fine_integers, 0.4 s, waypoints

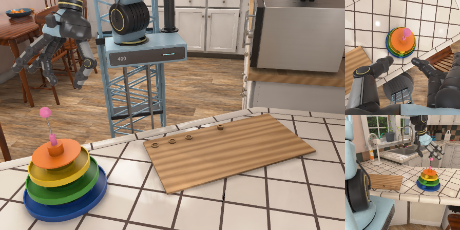R 623 -223 1142, 31 -22 -93, -41 -91 8, 47, tips 0 -36 176, 30 124 157, 0 34 178, -30 122 159. Camera 1390 -89 1455, -84 17 -51, 21 98 -2
62333,-22324,114193,28743,-5947,5271,4715,0,-3626,17559,3035,12400,15708,0,3419,17821,-3034,12218,15930

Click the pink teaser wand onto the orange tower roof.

62237,-22196,114327,28806,-5976,5210,6771,0,-4632,17559,3034,12404,15709,0,4376,17820,-3034,12465,15692
